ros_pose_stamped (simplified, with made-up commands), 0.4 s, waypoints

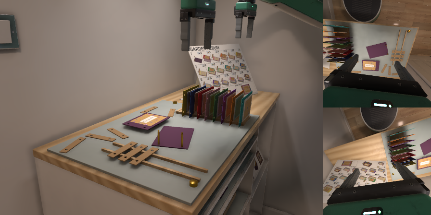R 488 -122 319, 0 0 -100, 0 100 0, 110. L 462 299 296, 0 0 -100, 0 100 0, 110. Base. Camera 94 937 335, 59 -76 -29, -79 -61 0
right_pose: {position: {x: 0.4878, y: -0.1224, z: 0.3190}, orientation: {x: -0.001, y: -1.000, z: -0.002, w: 0.001}}
right_gripper: {position: 0.1100}
left_pose: {position: {x: 0.4619, y: 0.2988, z: 0.2958}, orientation: {x: 0.000, y: -1.000, z: -0.002, w: 0.001}}
left_gripper: {position: 0.1100}
base: {forward: 0.0000, left: 0.0000, turn_left: 0.000}

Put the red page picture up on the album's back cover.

right_pose: {position: {x: 0.4872, y: -0.1170, z: 0.3198}, orientation: {x: -0.001, y: -1.000, z: 0.001, w: 0.001}}
left_pose: {position: {x: 0.4614, y: 0.3041, z: 0.2945}, orientation: {x: 0.000, y: -1.000, z: 0.001, w: 0.001}}
base: {forward: -0.0003, left: 0.0013, turn_left: 0.000}
